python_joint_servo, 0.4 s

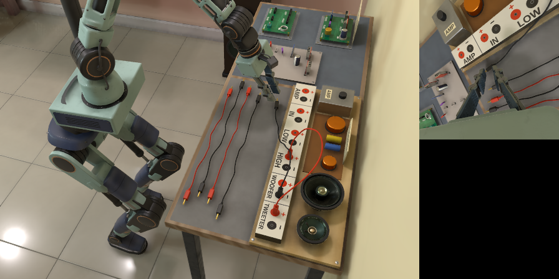R joints -44 23 -43 114 39 31 -4, 562 91 919, 38 10 -92, -31 -92 -23, 21. Torso joints 276. Base. Camera 630 -831 1801, -19 61 -77, 97 24 -5
arm.servo_j([-0.774, 0.407, -0.754, 1.982, 0.688, 0.537, -0.061])
arm.gripper.move(0.021)
torso.move(0.276)
base.move(0.000, 0.000, 0.000)

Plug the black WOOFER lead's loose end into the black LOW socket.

arm.servo_j([-0.640, 0.495, -0.745, 1.819, 0.764, 0.826, 0.077])
